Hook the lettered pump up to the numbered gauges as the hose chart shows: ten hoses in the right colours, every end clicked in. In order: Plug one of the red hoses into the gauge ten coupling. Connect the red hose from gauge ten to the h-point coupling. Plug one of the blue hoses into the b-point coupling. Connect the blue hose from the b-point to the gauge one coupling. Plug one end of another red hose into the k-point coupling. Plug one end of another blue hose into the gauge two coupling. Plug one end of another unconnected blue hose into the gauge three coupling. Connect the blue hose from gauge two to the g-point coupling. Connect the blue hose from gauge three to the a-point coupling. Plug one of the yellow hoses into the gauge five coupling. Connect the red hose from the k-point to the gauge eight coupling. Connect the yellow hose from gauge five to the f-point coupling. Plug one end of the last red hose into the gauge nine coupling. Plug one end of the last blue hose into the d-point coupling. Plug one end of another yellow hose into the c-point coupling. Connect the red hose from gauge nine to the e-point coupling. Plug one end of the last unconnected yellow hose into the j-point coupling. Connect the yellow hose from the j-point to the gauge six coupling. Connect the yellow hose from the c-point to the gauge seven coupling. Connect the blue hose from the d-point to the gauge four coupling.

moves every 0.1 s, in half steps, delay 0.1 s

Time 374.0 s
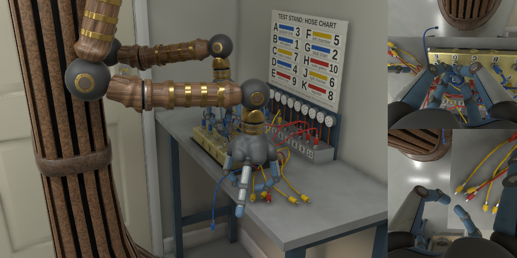C523 R538649498500600501595500468018t500481663i646500658m500519663r354500658e436564490 L525633570505599488408509538008t500514677i513501678m500486678r485500678e423570610

R502522512497488492500 L496514503494500499500
R504530514497486490500 L494516501
R504532512499486490500 L496512501
R501530508499492494500 L498510500
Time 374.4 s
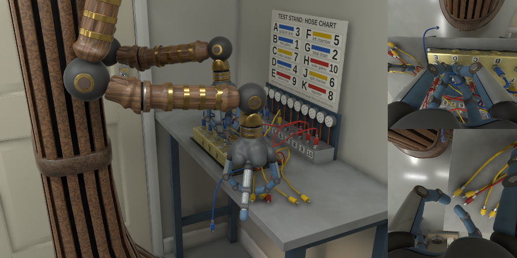C523 R539654500504600499597496475018t500481663i646500658m500519663r354500658e435563489 L525635570505599486408510537008t500514677i513501678m500486678r485500678e422570610

R500526502500496498500 L498508500
R502522502500498498500
R500520500
R498512500
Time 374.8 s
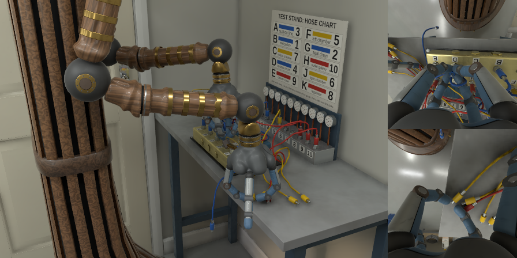C523 R540660501506600499598493480018t500481663i646500658m500519663r354500658e436564489 L525637570505599486408510537008t500514677i513501678m500486678r485500678e422570610

hold
hold
Rt500505500m500495500 L496506501
L496510501
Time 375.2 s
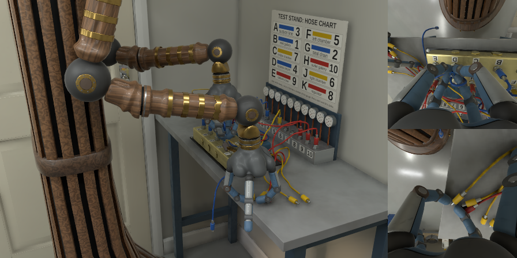C523 R540662501507600498598493480017t500482662i646500658m500519663r354500658e436564489 L525637570505599485408510537008t500514677i513501678m500486678r485500678e422570610

L498512500
Rt500504500m501495500 L498514500
Rt500504500m501495500 L496516501
Rt500504501 L496516501
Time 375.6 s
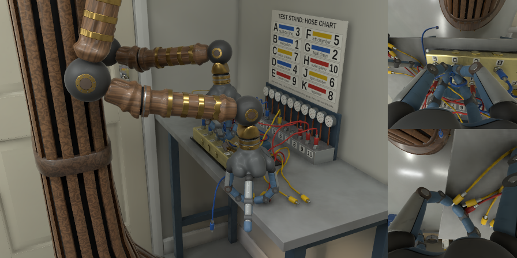C523 R540662501507600499598493480006t500487662i646500658m500513663r354500658e436564489 L525638570505599485408511537007t500514677i512501678m500486678r485500678e422570610

Rt500502498i499500501m500495496 L498512500
Rt500510492i496500504m500483486r504500503
Rt500516485i493500506m500474476r507500506
Rt500518484i491500507m500472474r508500506
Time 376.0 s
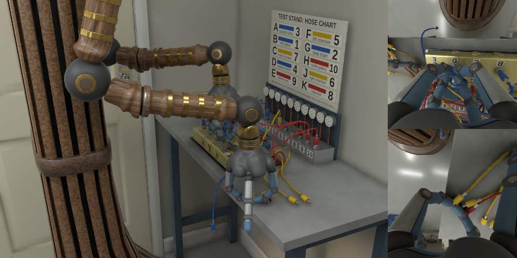C523 R540662501507600499598493480001t500490662i646500658m500511662r355500658e436564489 L525639570506599485408511537007t500514677i512501678m500486678r485500678e422570610

Rt500516486i490500508m500475477r508500506
Ri492500506r508500506
R498496498m500475476r508500505
R498492498t500517485i494500504r508500505 L498504500
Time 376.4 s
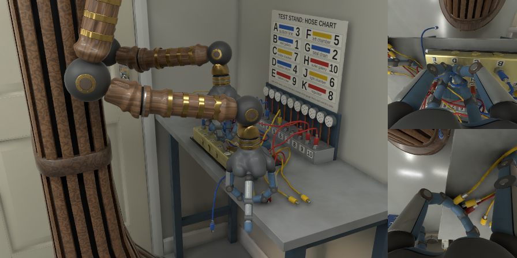C523 R540662501507600499598493480000t500492661i636500666m500508661r365500666e436564489 L525639570506599485408511537007t500514677i512501678m500486678r485500678e422570610

R498488500i495500503r508500505 L498500500
R498486500r508500505 L498496500
R498488500r509500505 L498494500
Rm500474475r508500504
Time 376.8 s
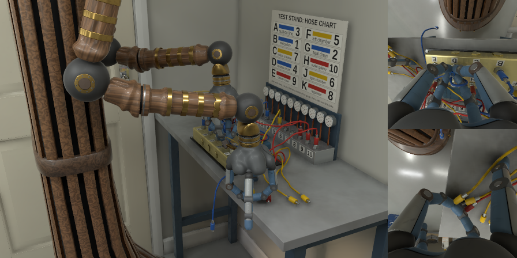C523 R540659501507600499598493480000t500492661i626500673m500509661r374500672e435564488 L525638570505599486408510537008t500514677i512501678m500486678r485500678e422570610

Ri505500497r506500503
Rr505500502
hold
hold
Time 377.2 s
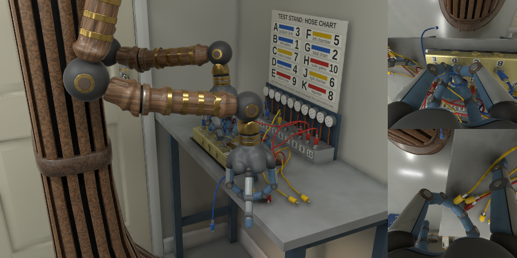C523 R540659501507600498598493480000t500492662i626500673m500509662r382500676e435563488 L525638570505599486408510537008t500514677i512501678m500486678r485500678e422570610

hold
L498492500
L498490500
hold
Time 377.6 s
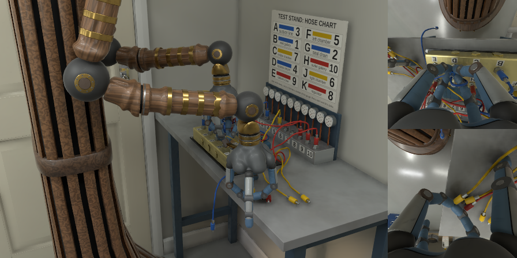C523 R540659501507600498598493480000t500492662i629500671m500509662r385500677e435563488 L525638570505599486408510537008t500514677i512501678m500486678r485500678e422570610

hold
hold
R496484503 L498498500
R495466505 L498502500
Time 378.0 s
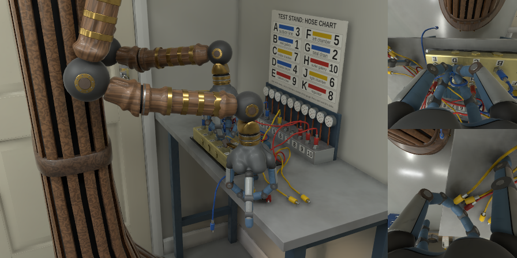C523 R540659501507600498598493480000t500492662i629500671m500509662r385500677e435563488 L525638570505599486408510537008t500514677i512501678m500486678r485500678e422570610

R495458507 L496504503
R495458509 L496508503
R495464507 L496512501
R497472504 L496516501
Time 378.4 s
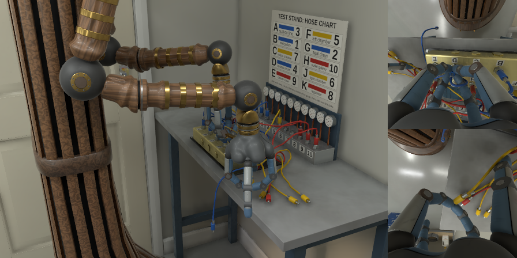C523 R539650503507600498598493480000t500492662i629500671m500509662r385500677e433563488 L525638570506599485408511537007t500514677i512501678m500486678r485500678e422570610

R498484502
hold
hold
hold
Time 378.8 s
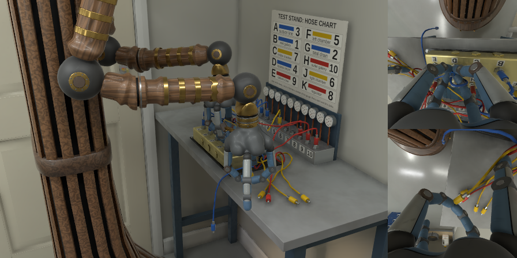C523 R539647503507600498598493480000t500492662i629500671m500509662r385500677e432562488 L525639570506599485408511537007t500514677i512501678m500487678r485500678e422570610

hold
R500500498
R502500498
hold
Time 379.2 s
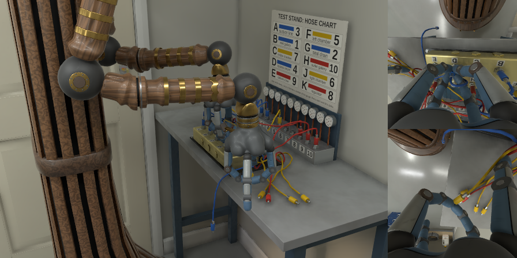C523 R539647503507600498598493480000t500492662i629500671m500509662r385500677e432562488 L525639570506599485408511537007t500514677i512501678m500487678r485500678e422570610

hold
hold
L496508501
L496502501
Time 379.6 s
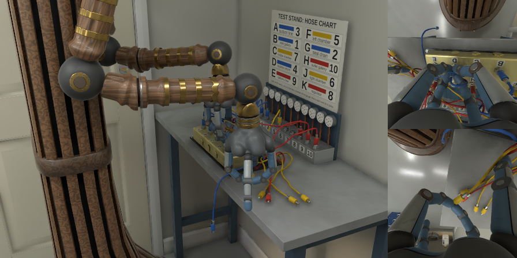C523 R539647503507600498598493480000t500492662i629500671m500509662r385500677e433563488 L525639570506599485408511537007t500514677i512501678m500487678r485500678e422570610

L498496500
L498492500
L498490500
hold
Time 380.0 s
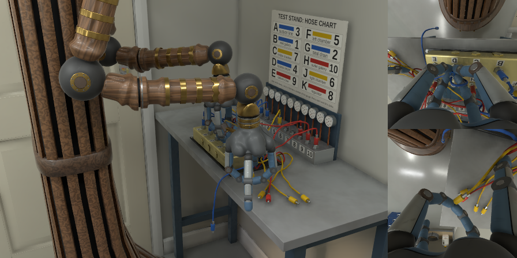C523 R540647503507600498598493480000t500492662i629500671m500509662r385500677e433563488 L525638570505599486408510537008t500514677i512501678m500487678r485500678e422571610

hold
hold
L498492500
L498490500
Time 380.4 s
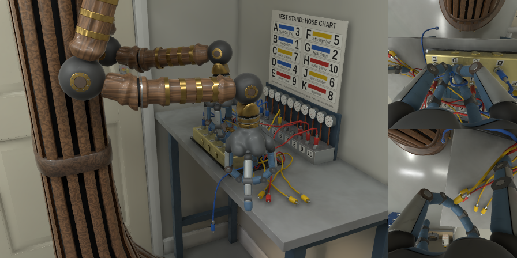C523 R539647503507600498598493480000t500492662i629500671m500509662r385500677e432562488 L525638570505599486408510537008t500514677i512501678m500487678r485500678e422570610

hold
hold
hold
L496488503
L496482503
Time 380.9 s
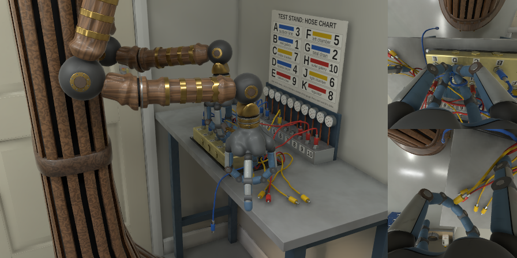C523 R540647503507600498598493480000t500492662i629500671m500509662r385500677e433562488 L525638570505599486408510537008t500514677i512501678m500487678r485500678e422570610

L498482500
L496488501
L496490501
L498490502
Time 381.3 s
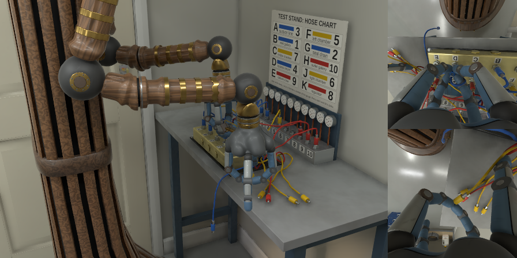C523 R539647503507600498598493480000t500492662i629500671m500509662r385500677e433562488 L525634570506599485408511537008t500514677i512501678m500486678r485500678e422570610

L498492502
hold
hold
hold
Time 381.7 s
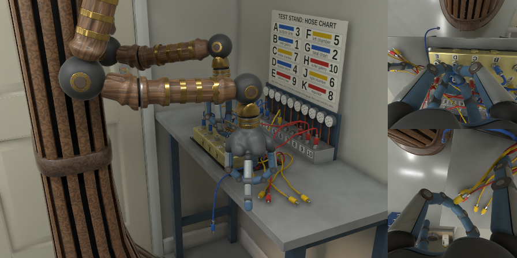C523 R539647503507600498598493480000t500492662i629500671m500509662r385500677e433563488 L525633570505599486408510537008t500514677i512501678m500486678r485500678e422570610

hold
L498500500
L498502500
L496502501
hold
L498500500
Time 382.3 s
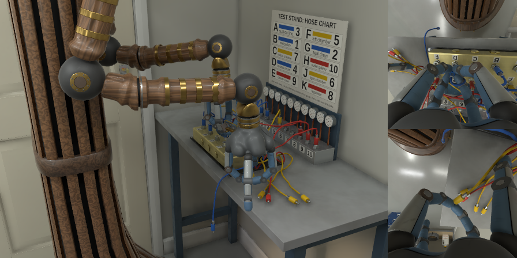C523 R539647503507600498598493480000t500492662i629500671m500509662r385500677e433562488 L525633570505599486408510537008t500514677i512501678m500486678r485500678e422570610

hold
hold
L498504500
L498508500
L498510500
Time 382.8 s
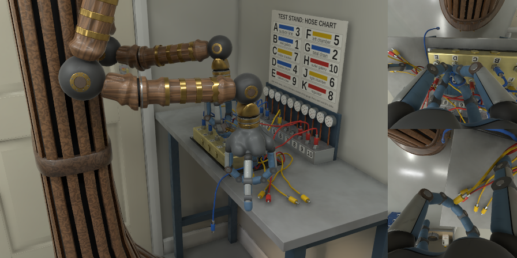C523 R539647503507600498598493480000t500492662i629500671m500509662r385500677e433562488 L525634570505599486408510537008t500514677i512501678m500486678r485500678e422570610

L496510501
L496510501
L498508500
L496506503
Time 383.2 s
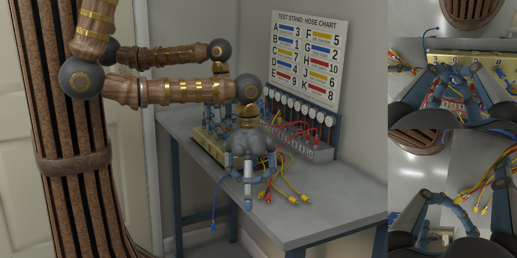C523 R539647503507600498598493480000t500492662i629500671m500509662r385500677e433562488 L525636570505599486408510537007t500514677i512501678m500486678r485500678e422570610

hold
hold
L498502500
hold
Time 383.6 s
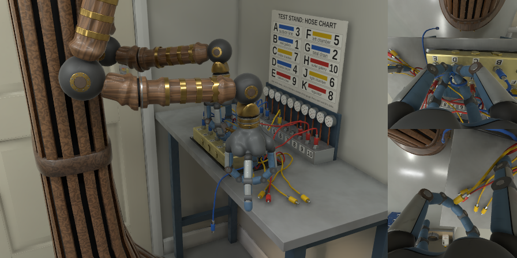C523 R539647503507600498598493480000t500492662i629500671m500509662r385500677e433563488 L525637570505599485408511537007t500514677i512501678m500486678r485500678e421570610

L496506501
L496510501
L496512501
L496514501
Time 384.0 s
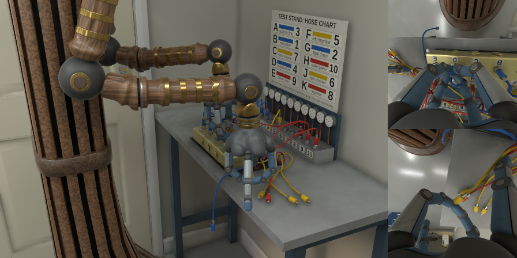C523 R539647503507600498598493480000t500492662i629500671m500509662r385500677e433562488 L525637570506599485408511537007t500514677i512501678m500486678r485500678e422570610

L496516503
L496516503
L496512501
hold
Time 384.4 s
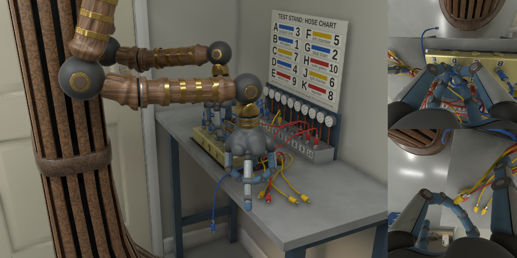C523 R539647503507600498598493480000t500492662i629500671m500509662r385500677e433563488 L525639570506599485408511537007t500514677i512501678m500486678r485500678e421570610

hold
L498506500
L498502500
L496498501
L496496501
L498494500
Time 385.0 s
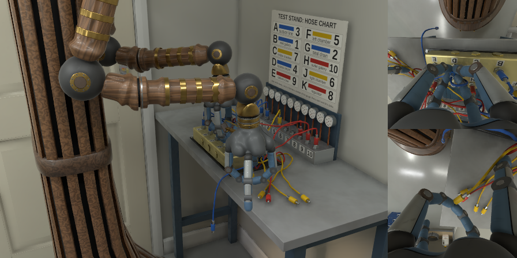C523 R540647503507600498598493480000t500492662i629500671m500509662r385500677e433563488 L525638570505599486408510537008t500514677i512501678m500486678r485500678e421570610

hold
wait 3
L498492500
L498490500
hold
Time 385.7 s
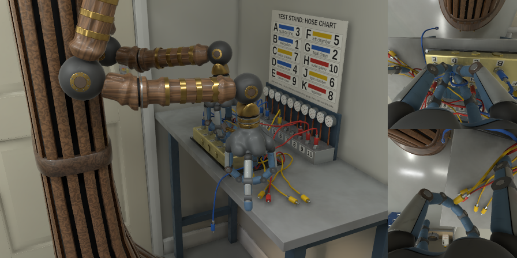C523 R540647503507600498598493480000t500492662i629500671m500509662r385500677e433562488 L525638570505599486408510537008t500514677i512501678m500486678r485500678e421570610

hold
hold
L498486500
L496478503
L496476503500502500500
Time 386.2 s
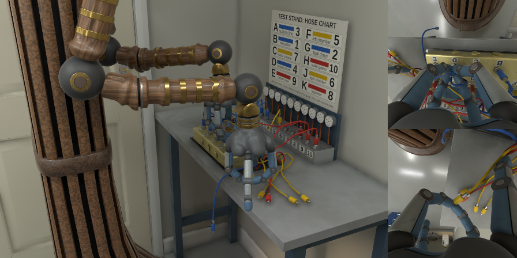C523 R540647503507600498598493480000t500492662i629500671m500509662r385500677e432562488 L525638570505599486408510537008t500514677i512501678m500486678r485500678e421570610

L496484501500506500500
L498494500500516500500
L500496502500524500500
L498494502500530500500
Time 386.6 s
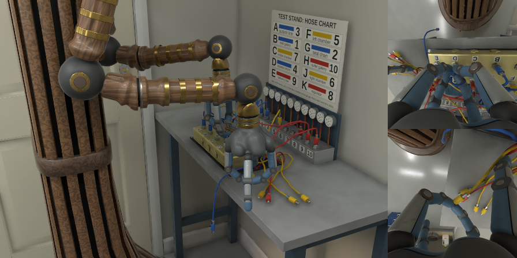C523 R539647503507600498598493480000t500492662i629500671m500509662r385500677e433562488 L525634570505599485410511543008t500514677i512501678m500486678r485500678e422570610

L498494500500536500500
L498494500500536500500
L498494500500536500500
L498494500500536500500
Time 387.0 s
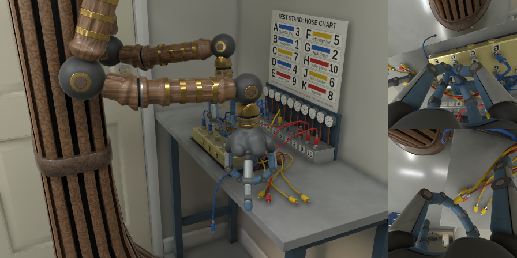C523 R540647503507600498598493480000t500492662i629500671m500509662r385500677e433562488 L525633570501599484424511564008t500514677i512501678m500486678r485500678e425570610

L498494500500536500500
L498496500500536500500
L498498500500536500500
L498498500500536500500
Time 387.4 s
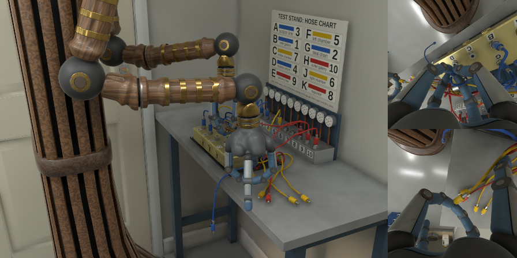C523 R539647503507600498598493480000t500492662i629500671m500509662r385500677e433562488 L525632570497599485446511583008t500514677i512501678m500486678r485500678e427570609

L498498500500536500500
L500500500500536500500
L500498502500536500500
L498498502500536500500
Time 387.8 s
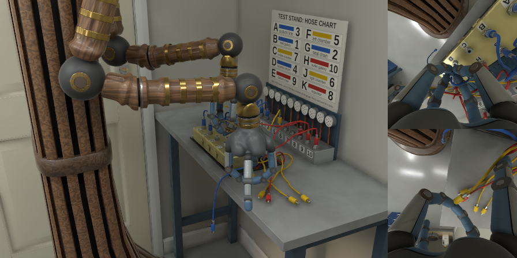C523 R539647503507600498598493480000t500492662i629500671m500509662r385500677e433562488 L525632570492599486471511595008t500514677i512501678m500486678r485500678e431570609

L498500500500536500500
L498500500502536500500
L498498500502536500500
L498498500500536500500
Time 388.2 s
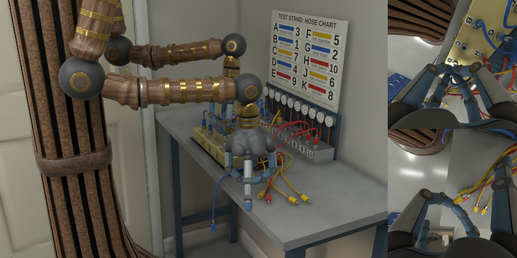C523 R539647503507600498598493480000t500492662i629500671m500509662r385500677e433562488 L525632571489599489499511599008t500514677i512501678m500486678r485500678e433570608

L498498500500534500500
L498498498500532500500
L498498498500528500500
L498498500500522500500
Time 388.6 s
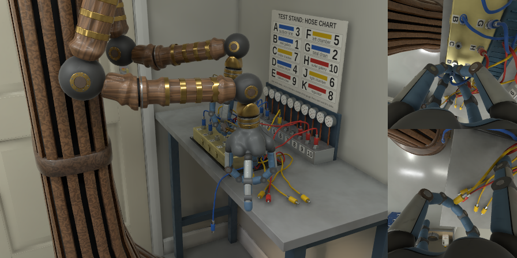C523 R539647503507600498598493480000t500492662i629500671m500509662r385500677e433562488 L525632570486599493526511596008t500514677i512501678m500486678r485500678e436570607

L498498500500514500500
L498500500500508498500
hold
L496498501500500500500
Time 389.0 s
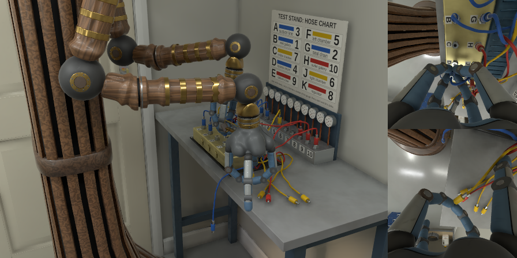C523 R540647503507600498598493480000t500492662i629500671m500509662r385500677e433562488 L525632570486599494537511592008t500514677i512501678m500486678r485500678e437570607

hold
L498500500
L498506502
L498510502
L498512500
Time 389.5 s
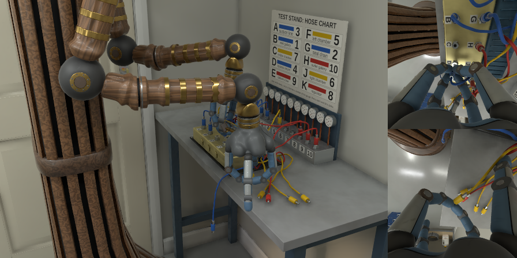C523 R539647503507600498598493480000t500492662i629500671m500509662r385500677e433562488 L525633570485599494537511592008t500514677i512501678m500486678r485500678e437570607

L498512500
L498510500
L496510501
L496508501
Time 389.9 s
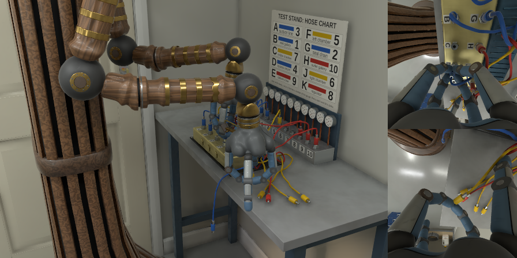C523 R539647503507600498598493480000t500492662i629500671m500509662r385500677e433562488 L525635570485599494537511592008t500514677i512501678m500486678r485500678e437570607

L498508502
hold
hold
hold
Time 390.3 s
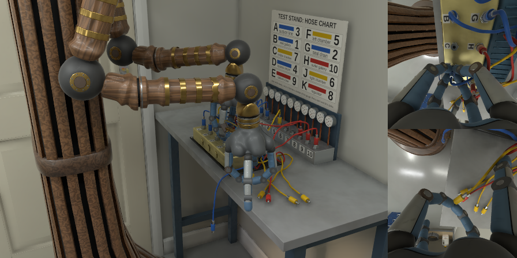C523 R539647503507600498598493480000t500492662i629500671m500509662r385500677e433562488 L525637570485599494537511592007t500514677i512501678m500486678r485500678e437570607

L498506500
L498510500
L496512503
L496514503
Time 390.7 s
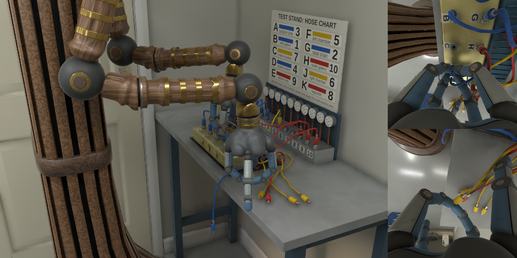C523 R539647503507600498598493480000t500492662i629500671m500509662r385500677e433562488 L525637570485599494537511592007t500514677i513501678m500486678r485500678e437570607

L498516500
L498514500
hold
hold
L496506503
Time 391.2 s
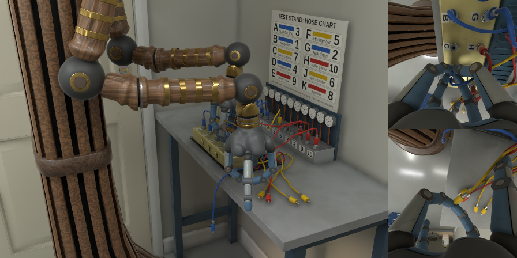C523 R539647503507600498598493480000t500492662i629500671m500509662r385500677e433562488 L525639570485599494537511592007t500514677i513501678m500486678r485500678e437570607

L496502503
L498498500
L498494500
hold
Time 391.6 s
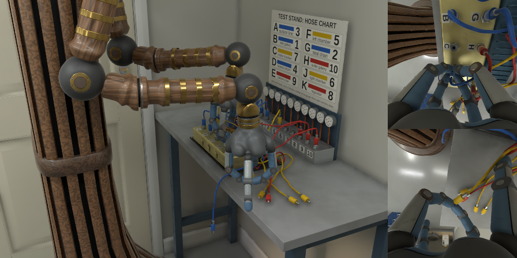C523 R540647503507600498598493480000t500492662i629500671m500509662r385500677e433563488 L525638570485599494537511592008t500514677i513501678m500486678r485500678e437570607

hold
R502486512508496501500 Lt500486491i477500485m500523485r522500486
R505476526518494500500 L498496502t500499500i499500500m500501500r501500500
R511466535524490501500 L498498502t500501500i501500500m500499500r499500500
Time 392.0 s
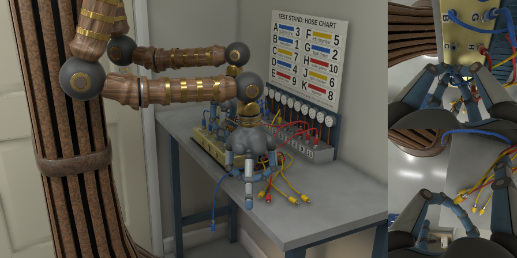C523 R540645505507600503598494481000t500492662i629500671m500509662r385500677e433563488 L525638570485599494537511592008t500514677i513501679m500486678r485500678e436570607

R512460541529486502500 Lt500501500i501500500m500499500r499500500
R514456545533486502500 L498498500t500502499i501500499m500499499r499500499
R516456546533486502500 L498492500t500502499i502500499m500498499r498500499
R516456546533486502500 L498484500t500510500i511500499m500490499r491500499
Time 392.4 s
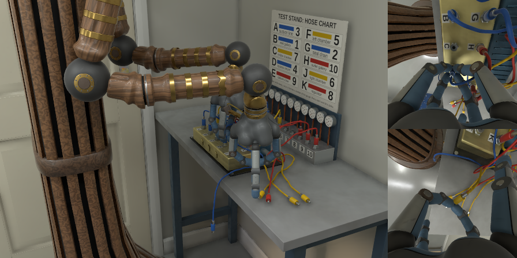C523 R543636514505597525599498490000t500492662i629500671m500509662r385500677e435564489 L525638570486599494537511592014t500517678i516501679m500483679r482500678e437570607

R516456546535486503500 L498474502t500515501i519499499m500484500r486500500
R514456547535486503500 L498464502t500517501i519499500m500482500r484500501
R514456547534486501500 L503454504t500510501i513499501m500488501
R516456546534486501500 L506444503498498498500
